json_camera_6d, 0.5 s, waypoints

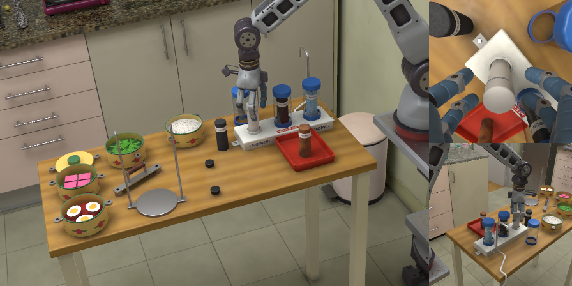R 117 -102 1992, 10 82 56, 38 -55 74, 63, tips 19 -41 147, 18 38 147, -18 38 147, -18 -38 147. Camera 2006, -10 -82 -56
{"arm": {"position": [0.117, -0.102, 1.992], "rotation": [-0.918, -0.141, 0.372, 0.385, -0.549, 0.742], "gripper": 0.063, "thumb": [0.019, -0.041, 0.147], "index": [0.018, 0.038, 0.147], "middle": [-0.018, 0.038, 0.147], "ring": [-0.018, -0.038, 0.147]}}

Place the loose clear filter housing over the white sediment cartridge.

{"arm": {"position": [0.111, -0.145, 1.966], "rotation": [-0.936, -0.112, 0.333, 0.337, -0.555, 0.761], "gripper": 0.072, "thumb": [0.019, -0.044, 0.147], "index": [0.018, 0.044, 0.147], "middle": [-0.018, 0.044, 0.147], "ring": [-0.018, -0.044, 0.147]}}
